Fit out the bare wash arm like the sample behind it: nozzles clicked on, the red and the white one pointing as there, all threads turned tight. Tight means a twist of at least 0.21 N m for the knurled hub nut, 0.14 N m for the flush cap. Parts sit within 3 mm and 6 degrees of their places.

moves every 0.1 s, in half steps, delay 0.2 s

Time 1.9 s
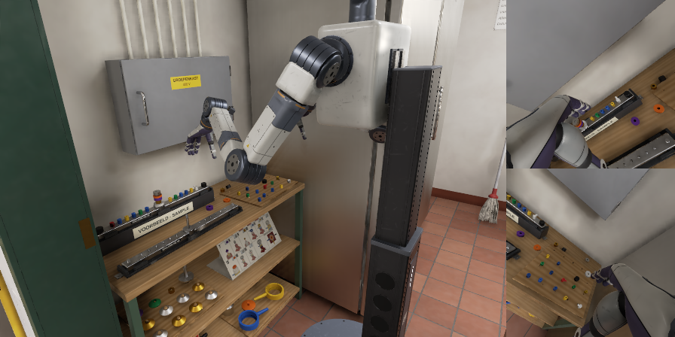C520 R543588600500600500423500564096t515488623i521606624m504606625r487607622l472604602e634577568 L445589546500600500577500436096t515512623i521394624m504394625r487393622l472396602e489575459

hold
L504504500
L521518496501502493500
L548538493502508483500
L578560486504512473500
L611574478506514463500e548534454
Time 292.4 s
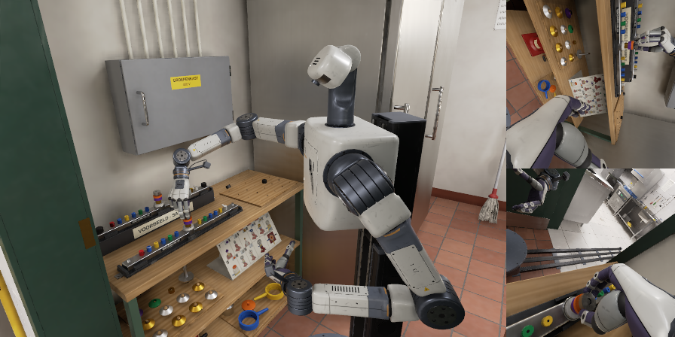C520 R427640514500600500502500400023t515527624i524565626m507565625r490542557l478542551e491569575 L514652465523474594566434465096t515512623i521394624m504394625r487393622l472396602e600639392

R501502502500408500500t499497500i500503500m500503500
R501502502500386500500t499495500i499504500m500504500e428508418
R500500500500384500500
R499498498502382499500t500498500
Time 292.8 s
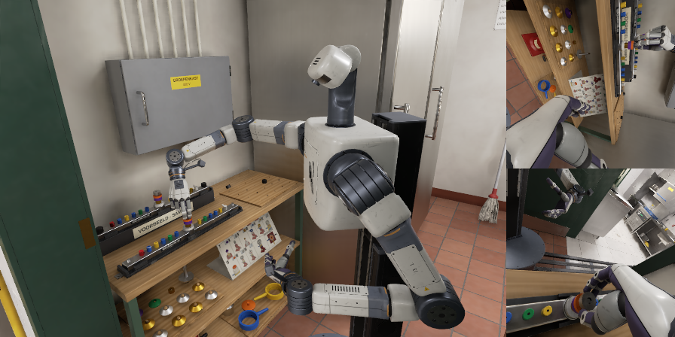C520 R427640515500600500545500411028t515524624i524568626m506568626r490542557l478542551e481572565 L514652465523474594566434466096t515512623i521394624m504394625r487393622l472396602e600640392

R500500500502384499500
R500500500502382499500t500501500i500501500m500501500r500499502l500498503
R500500500502384499500r500498506l500499503e471484441
R499500498503384501500r500500505l501498505e479466450
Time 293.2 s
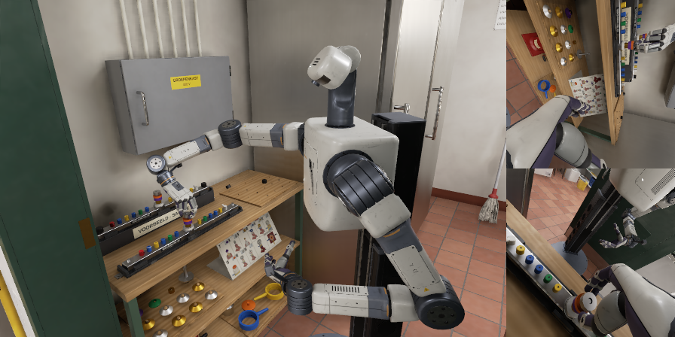C520 R427640515500600499599500483034t515522624i523570626m506571626r490542557l478541552e471571548 L514652465523474594566434465096t515512623i521394624m504394625r487393622l472396602e600640392

R499498498501382502500r500499503l501500503e488452468
R500498500500384500500r500500502l500500503
R501500502502384499500r500500502l500500502
R500500500502386499500r500500502
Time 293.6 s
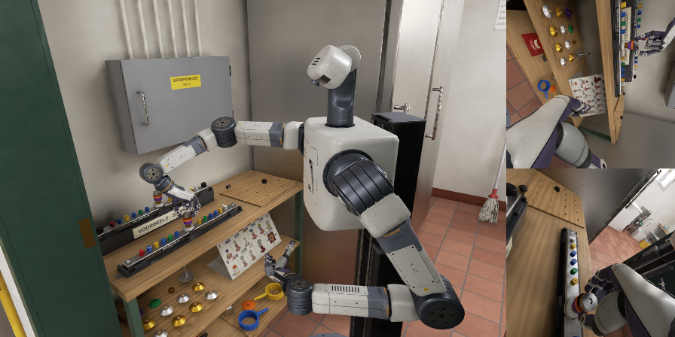C520 R427640514500600500585500553034t515522624i523571626m506571626r490541562l479540556e468564542 L514653465523474594566434465096t515512623i521394624m504394625r487393622l472396602e600640392

R500500500500384500500r500500502l500500501
R500500500500384500500r500500502l500500501
R502500499500386500500r500500502
R500500500500384500500
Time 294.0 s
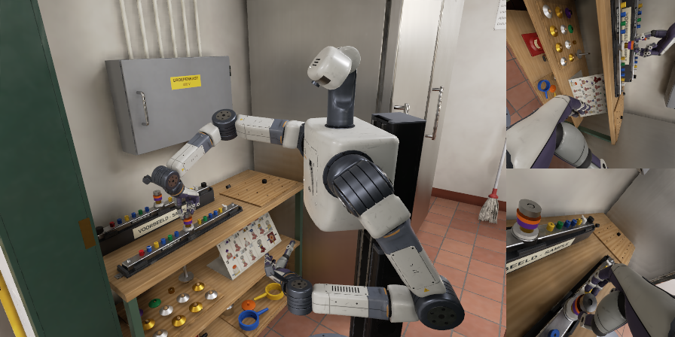C520 R427640515500600500518500598034t515522624i523571626m506571626r490541565l478540558e471557547 L514652465523474594566434465096t515512623i521394624m504394625r487393622l472396602e600640392

R500500500500386500500l501499501
R502500499499384498500e556506586
R502500499499384498500e569520597
R499500503500386500500
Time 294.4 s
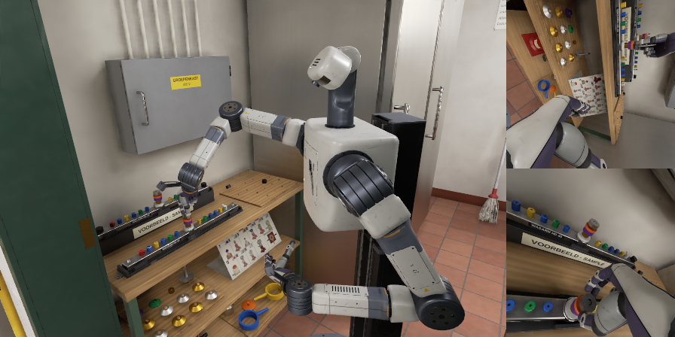C520 R427640514500600500440500580034t515522624i523571626m506571626r490541566l479539560e480554561 L514652465523474594566434465096t515512623i521394624m504394625r487393622l472396602e600640392

R499500503499392503500e577526582
R499500503499430503500
R499500503
hold
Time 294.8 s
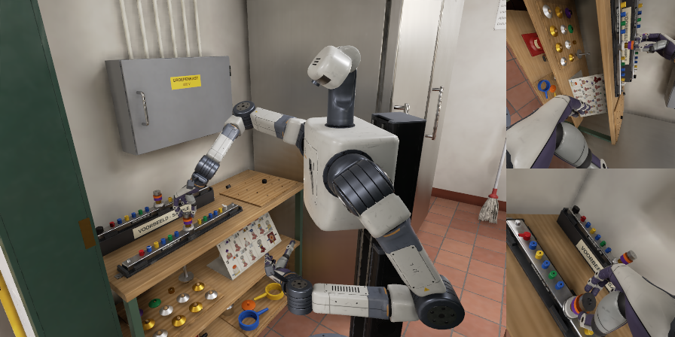C520 R427640514500600501401500515034t515522624i523571626m506571626r490541566l479539560e493559576 L514652465523475594566434466096t515512623i521394624m504394625r487393622l472396602e600640392

hold
hold
Rt500505500i500493499m500494499
R499500503499506498500
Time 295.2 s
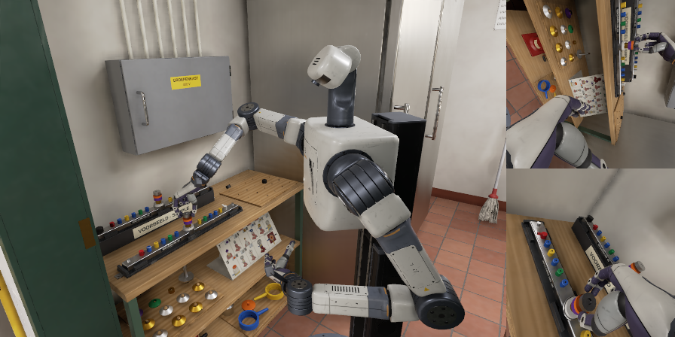C520 R427640514500600501400500510034t515522624i523571626m506571626r490541566l479539560e493559577 L514652465523474594566434465096t515512623i521394624m504394625r487393622l472396602e600640392

R498500501499516498500t500505500i500494500m500494500
R499500498500530500500t500499500i500501500m500495500
R500502500500560500500i500501500m500498500
R500502500500592500500t502508498i500496499m500498499r500500499l500500499
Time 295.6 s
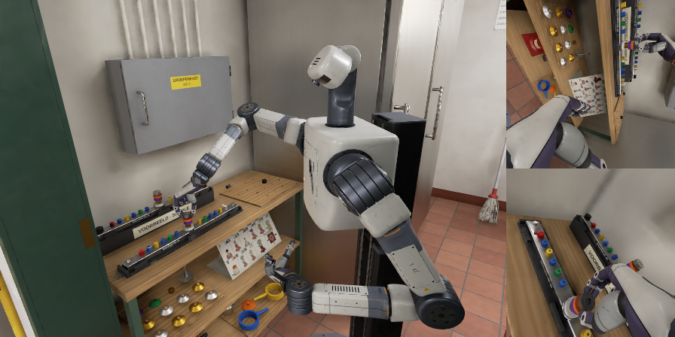C520 R427640515500600500402500517025t514525625i524566626m506565625r490541566l479539560e492559575 L514652465523474594566434465096t515512623i521394624m504394625r487393622l472396602e600640392

R499502498500612500500t502516496i499492498m500496497r500500497l500500497
R498500496502616499500t503520495i499490498m500494497
R496500497502616499500i499492498r500500497l501500497e440514421
R497498499503616501500t505518495r500500497l501501497
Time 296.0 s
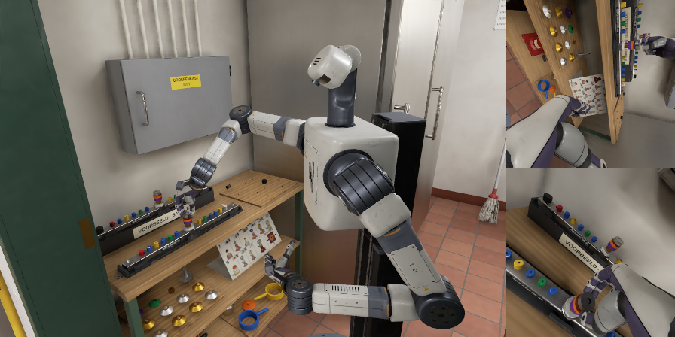C520 R427640515500600499432501573024t513526624i524565625m506564625r490541564l479539558e480562563 L514652465523474594566434465096t515512623i521394624m504394625r487393622l472396602e600640392

R497498499503616501500e460510433
R497500499500614500500r500500497l500500498e466496434
R496500502500616500500t506517496m499493498r500500497l500500498e471494441
R496500502500616500500e479494452
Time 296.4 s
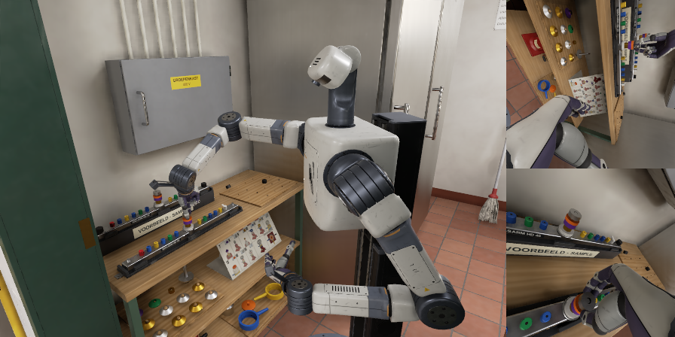C520 R427640514500600500507500600023t513527624i524565626m507564625r490541561l479540555e471563548 L514652465523474594566434466096t515512623i521394624m504394625r487393622l472396602e600640392

R496500502500616500500i498491497r500501497l500501498
R496500502500616500500
R499500503500614500500
R499500503500616500500m500494497r499501499l500501499
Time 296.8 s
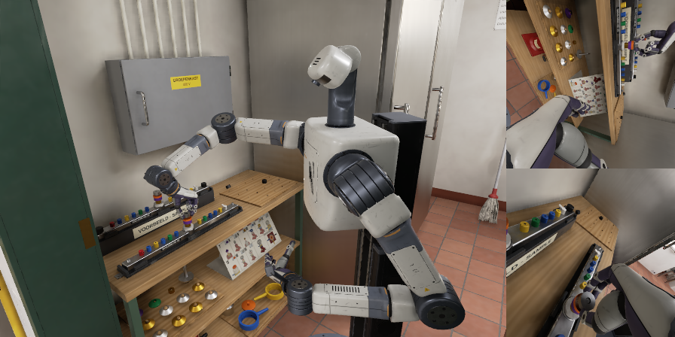C520 R427640514500600500577500564023t514527624i524565625m506564625r491541558l479540552e468565542 L514652465523474594566434465096t515512623i521394624m504394625r487393622l472396602e600640392

R500500504500616500500e514514536
R498500505498616501500
R498500505499614503500
R501500506500618500500
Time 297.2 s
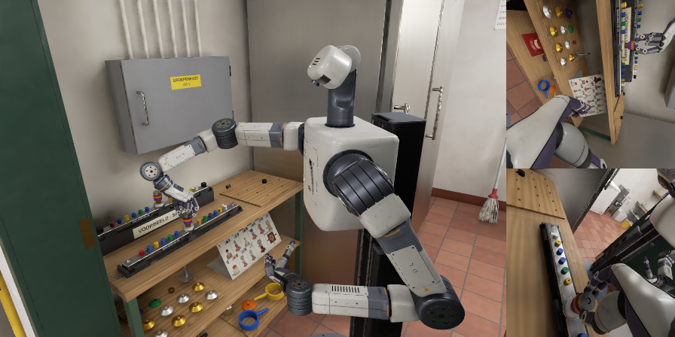C520 R427640514500600501599500488023t514526624i523565625m506563625r490542556l478541551e471569548 L514652465523474594566434465096t515512623i521394624m504394625r487393622l472396602e600640392

R501500506500618500500
R501500506498616501500
R503500505499616503500
R503500505498608501500
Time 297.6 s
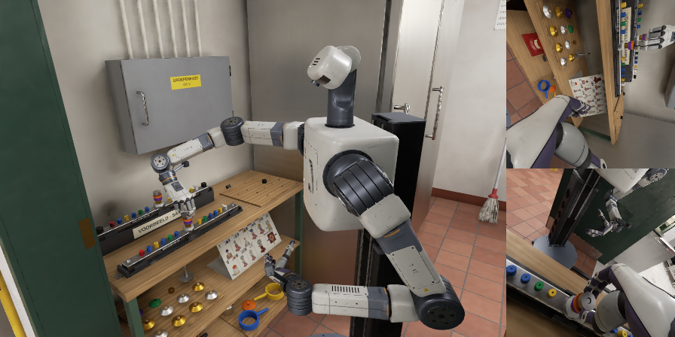C520 R427641514500600501559501419023t514527624i523566625m506564625r490542556l478541551e481570565 L514652465523474594566434465096t515512623i521394624m504394625r487393622l472396602e600640392

R504498503498570501500
R504498503498530501500
hold
hold
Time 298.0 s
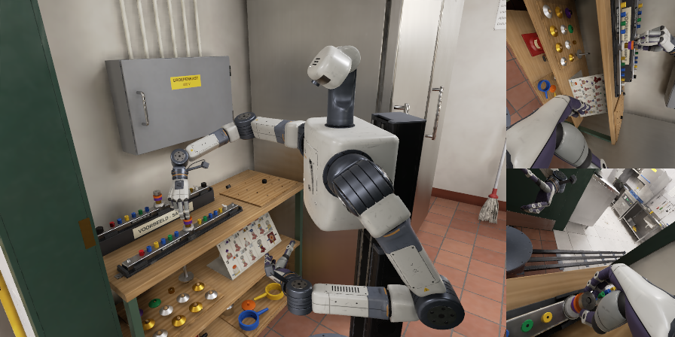C520 R427640514500600501503501400023t514527624i523566625m506564625r490542556l478541551e491568575 L514652465523474594566434466096t515512623i521394624m504394625r487393622l472396602e600640392

hold
R503500501
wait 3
R503500501500494500500t503510498i499494499m500496499
R504500503500482500500t500502500i500499500m500499500
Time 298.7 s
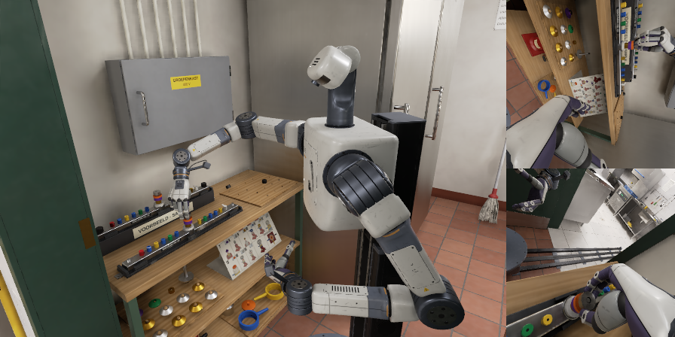C520 R427641514500600500502500400023t514527624i523566625m506564625r490542556l478541551e491568575 L514652465523474594566434465096t515512623i521394624m504394625r487393622l472396602e600640392

R504500503500446500500t500498500i500502500m500502500
R501500502500410500500t500496500i500503500m500504500
R500500500500390500500i500503500
R500500500499384498500t500497500
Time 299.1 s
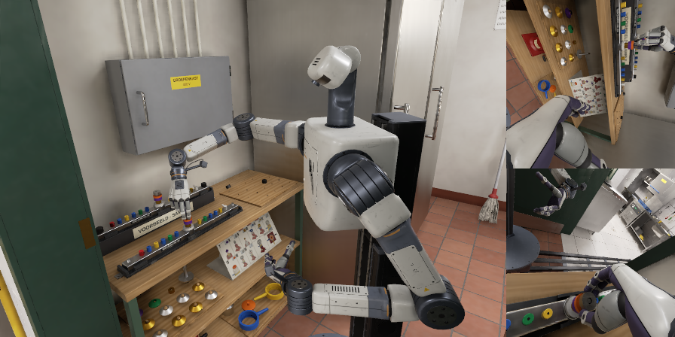C520 R427640515500600500536500407028t514525624i523569626m506568625r490542556l478541551e485570569 L514652465523474594566434466096t515512623i521394624m504394625r487393622l472396602e600640392

R500500500502382499500
R500500500502384499500m500501500r500500503l501498502
R500500500502384499500r500499504l500498505e461486426
R500498500502386499500t501500500r500499503
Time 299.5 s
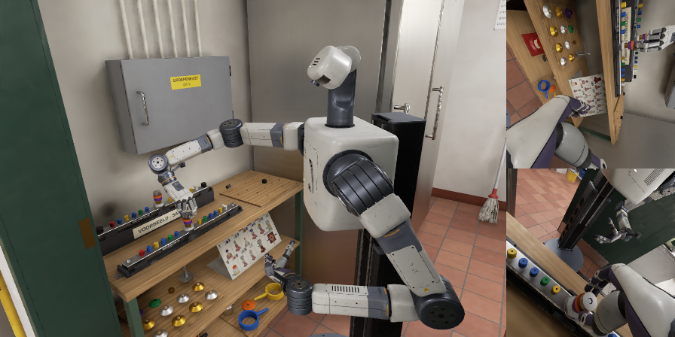C520 R427641515500600500593500464032t514523624i523571626m506569625r490542557l478541551e473571552 L514652465523474594566434465096t515512623i521394624m504394625r487393622l472396602e600640392

R498498501502384499500m501501500r500500502l500499503
R498500501502384499500r500500502l501499503
R497500499500384500500
R500500500500384500500r500500502
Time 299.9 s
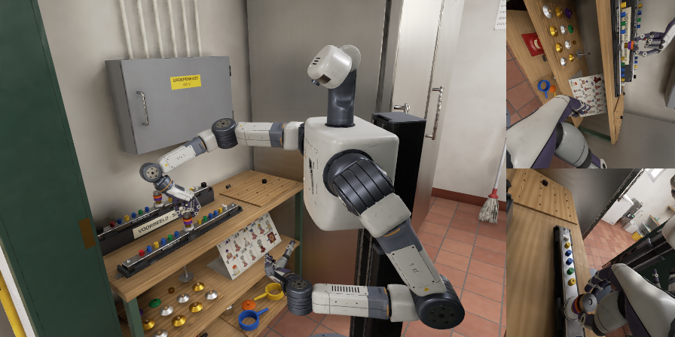C520 R427641515501600500590500544033t515523624i523571626m506570625r490541561l478539556e468567542 L514652465523474594566434465096t515512623i521394624m504394625r487393622l472396602e600639392

R500500500500384500500r500500502l500500501
R500500500500384500500r500500502l500500501e513462525
R500500500500384500500r500500502
R502498499500386500500l501501501
